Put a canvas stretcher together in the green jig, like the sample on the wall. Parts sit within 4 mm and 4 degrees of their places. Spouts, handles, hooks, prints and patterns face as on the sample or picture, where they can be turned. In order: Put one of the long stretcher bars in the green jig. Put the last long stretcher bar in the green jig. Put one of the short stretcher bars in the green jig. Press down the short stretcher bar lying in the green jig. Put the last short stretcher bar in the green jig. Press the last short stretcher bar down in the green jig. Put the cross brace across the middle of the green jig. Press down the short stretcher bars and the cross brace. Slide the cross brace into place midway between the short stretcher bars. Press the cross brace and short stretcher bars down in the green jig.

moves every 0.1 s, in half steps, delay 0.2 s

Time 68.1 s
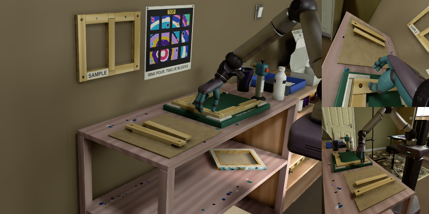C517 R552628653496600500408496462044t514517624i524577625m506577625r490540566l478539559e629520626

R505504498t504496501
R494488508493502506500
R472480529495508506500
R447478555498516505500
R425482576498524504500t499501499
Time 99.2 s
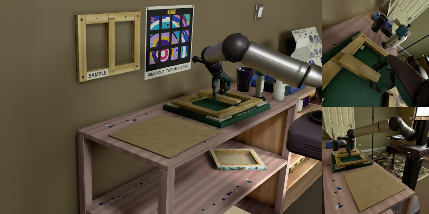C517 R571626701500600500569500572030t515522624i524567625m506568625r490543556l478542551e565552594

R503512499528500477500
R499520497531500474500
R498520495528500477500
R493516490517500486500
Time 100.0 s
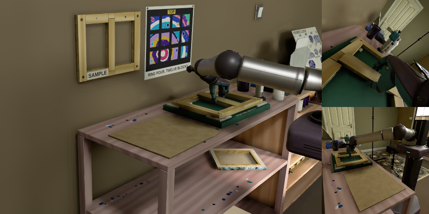C517 R571630701516597519568475570030t516524624i524569625m506569625r490543556l478542551e559565584

R496504500478500519500
R501508503474500524500
R505512504473498525500
R507510503480498520500
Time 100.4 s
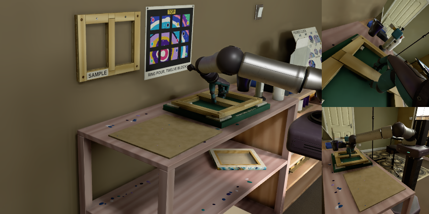C517 R570631701510599512569485571030t515524624i524569625m506570625r490543556l478542551e560562587

R507506503
hold
hold
hold
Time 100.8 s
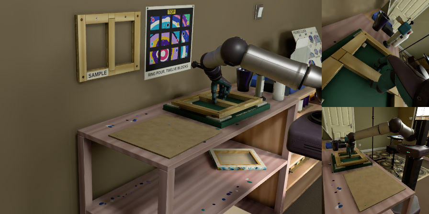C517 R571632701500600502569498572030t515524624i524568625m506569625r490543556l478542551e564555594

R501502498t501516496i499490498m500490497
R501500498t500506499i500497499m500496499
R501496498t500499500i500501500m500501500
R501490498t500497500i500503500m500503500
R503478499499500502500t500496500i500505500m500505500e501494498
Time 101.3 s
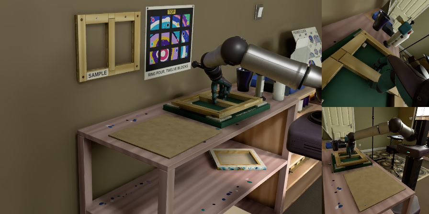C517 R571632701500600502569499572032t515522624i524569625m506569625r490543556l478542551e564555594

R506464501499498502500t500495500i500506500m500506500r500499502l500498504
R525460509500492500500t500497500i500504500m500504500r500498506l500499503
R548464519501482498500t500499500r500499504l501498506
R578478532503470499500l501500503
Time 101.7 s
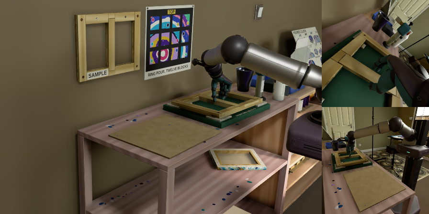C517 R572628702499600501568500573043t514517624i524575625m506576625r490541559l478540554e565552593

R597488539503462499500r500500502l500500503
R606496543505456498500l500500502
R609498544505456498500r500500502
R609498544505456498500r500500502
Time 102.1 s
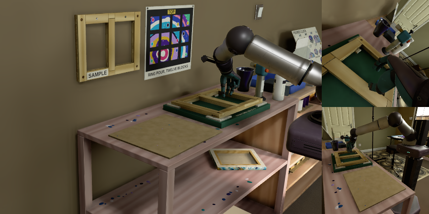C517 R585625708500600502553498585043t514518624i524576625m506576625r490541562l478540557e571543598

R609498544503456497500r500500502l501500501
R609498544503454497500r500500502
R608500544505456498500
R594502540505462498500r500499501l500499501
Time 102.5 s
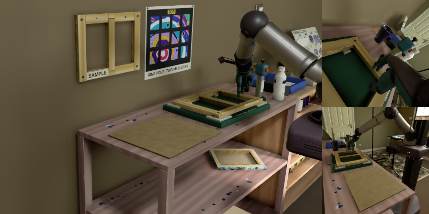C517 R601625714501600504533496594043t514518624i524576625m506576625r490541564l479540559e582533607

R576508532505470498500r500499501
R546520519503480497500
R523530508
R506534501502496501500
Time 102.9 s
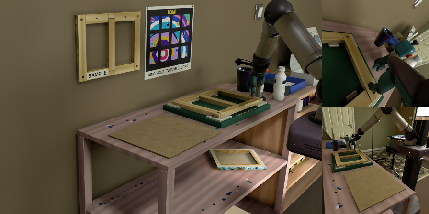C517 R616626721501600506513494599043t514518624i524576625m506576625r490540566l478539560e605523619

R501532498
R502532496t501502501
hold
hold
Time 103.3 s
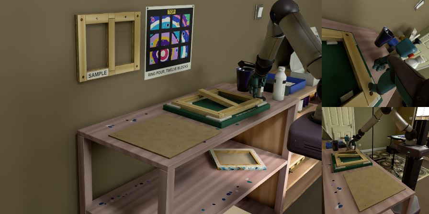C517 R617628722500600507510493599044t514517624i524576625m506576625r490540566l478539560e612523623

Rt501502501
Rt501502501
hold
R502536496t502503501
R502542496
R502546496
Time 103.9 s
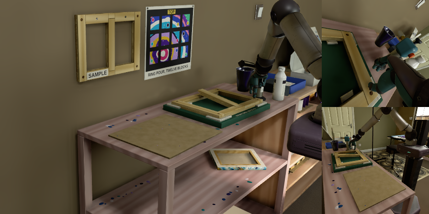C517 R617628722500600506510494599043t515517624i524576625m506576625r490540566l478539560e612523623

hold
hold
R499546497
hold
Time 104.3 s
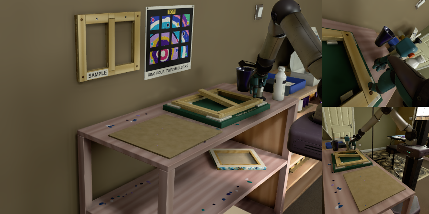C517 R618628722499600506510494599043t515517624i524576625m506576625r490540566l478539560e613523623

hold
R499518497t501504501
R496494494503498497500
R479482479503490497500t500503501
R460474462505478498500
R438476437504464500500t500499499
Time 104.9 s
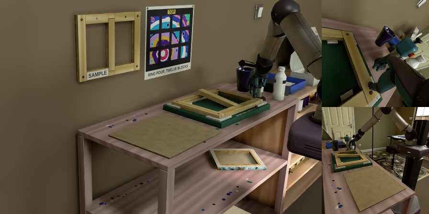C517 R617628721500600505509495599041t515519625i524576625m506576625r490540566l478539560e613523623

R423484422503454499500t499498499
R412492413502448501500t499497499
R408496413500444500500
R406498412500444500500t500499500
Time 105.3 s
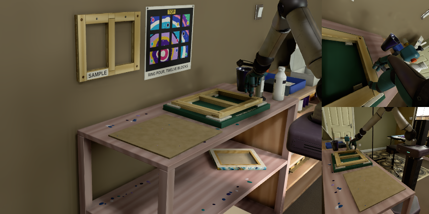C517 R609625714499600507492493599041t515520625i524576625m506576625r490540566l478539560e619516618

R409498414500446500500
R421504423501452503500
R438512437499462502500
R462524461499476502500
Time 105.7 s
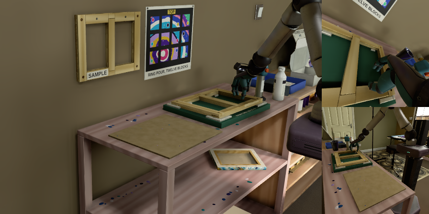C517 R593625699498600507462493592043t515518624i524576625m506576625r490540566l478539560e630511616

R480536480
R492540492
R500540496
hold
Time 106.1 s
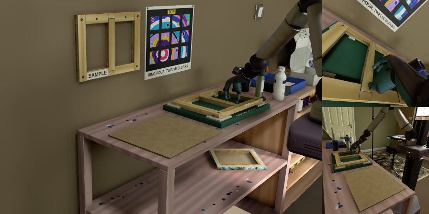C517 R585628692496600506447493584043t515517624i524576625m506576625r490540566l478539560e636512618

R502540496
Rt502501501
hold
Rt503500502
